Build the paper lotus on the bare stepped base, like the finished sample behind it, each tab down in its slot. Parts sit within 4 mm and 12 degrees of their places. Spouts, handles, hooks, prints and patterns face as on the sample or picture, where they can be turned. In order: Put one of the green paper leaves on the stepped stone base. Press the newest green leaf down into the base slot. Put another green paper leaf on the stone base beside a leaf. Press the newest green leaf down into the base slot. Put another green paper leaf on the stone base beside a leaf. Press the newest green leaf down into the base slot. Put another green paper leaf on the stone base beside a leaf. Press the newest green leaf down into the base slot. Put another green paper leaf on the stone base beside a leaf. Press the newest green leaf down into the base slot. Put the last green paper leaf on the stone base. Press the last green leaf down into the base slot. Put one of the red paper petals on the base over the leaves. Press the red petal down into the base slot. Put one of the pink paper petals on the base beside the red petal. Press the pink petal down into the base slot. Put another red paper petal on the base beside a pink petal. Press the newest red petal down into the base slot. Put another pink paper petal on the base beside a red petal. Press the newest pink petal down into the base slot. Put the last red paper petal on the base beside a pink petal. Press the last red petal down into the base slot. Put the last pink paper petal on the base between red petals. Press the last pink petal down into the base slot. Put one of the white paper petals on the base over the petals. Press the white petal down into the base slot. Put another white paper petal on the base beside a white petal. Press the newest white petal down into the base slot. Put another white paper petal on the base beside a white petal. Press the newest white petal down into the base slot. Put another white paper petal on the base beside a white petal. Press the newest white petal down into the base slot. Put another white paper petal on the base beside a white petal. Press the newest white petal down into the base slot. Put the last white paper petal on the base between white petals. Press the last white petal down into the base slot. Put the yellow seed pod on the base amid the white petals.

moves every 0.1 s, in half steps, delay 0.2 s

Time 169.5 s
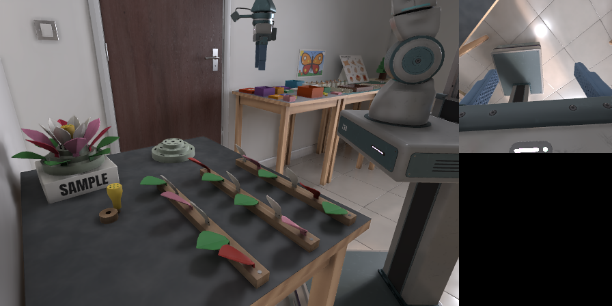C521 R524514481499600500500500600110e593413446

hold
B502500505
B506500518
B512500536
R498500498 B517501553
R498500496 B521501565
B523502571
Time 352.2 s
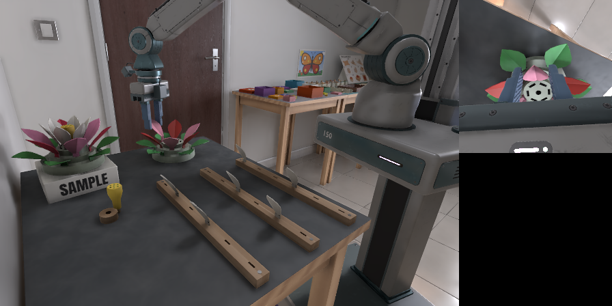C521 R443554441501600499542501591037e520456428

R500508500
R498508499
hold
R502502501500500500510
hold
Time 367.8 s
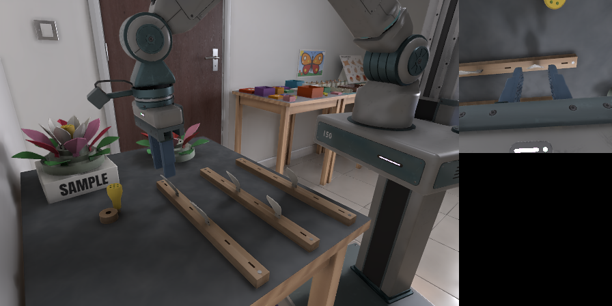C521 R469555366505600504440500580036e532448396

hold
R502506501
R502514501498500499500
R502522501
R502524501
R502524501
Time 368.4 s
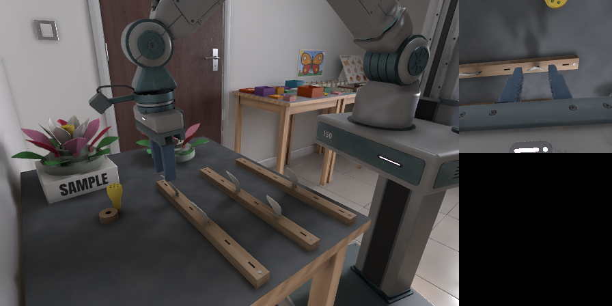C521 R470557366505600503440500580036e531448396

R500520500499502502500
R500512500
R500506500500500500500
hold
R500502500
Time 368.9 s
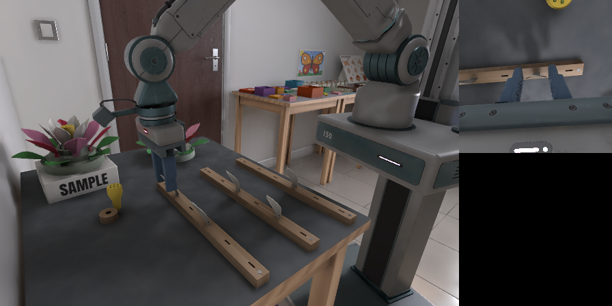C521 R470562366504600503441500581036e530451396

hold
R502500501500500500497
R500500500
R500500500500500500497
hold
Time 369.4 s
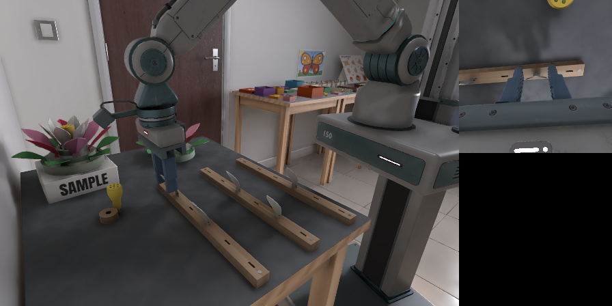C521 R470562366505600503440500580033e529451395

R500500500500500500497
hold
hold
hold
R500500500500500500508
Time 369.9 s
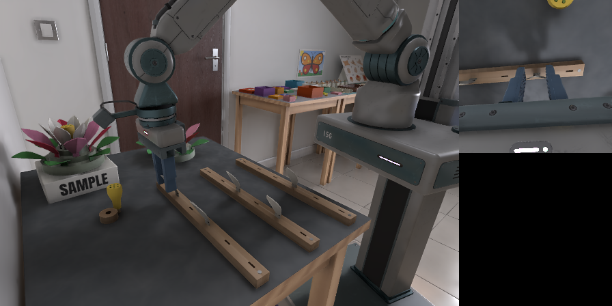C521 R470562366505600503440500580028e529451395

hold
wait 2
R500500500500500500497
R500500500500500500496
hold
R500500500500500500497
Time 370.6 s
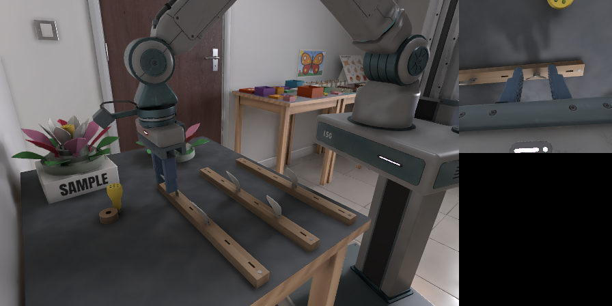C521 R470562366505600503440500580033e529451395

hold
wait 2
R500500500500500500497
R500500500500500500496
hold
hold
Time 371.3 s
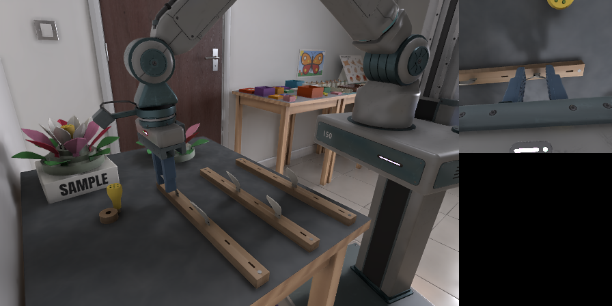C521 R470563366505600503440500580028e529451395

R500492500
R499482502
R501458504500498500500
R500436513500492500500
R498416529499478502500
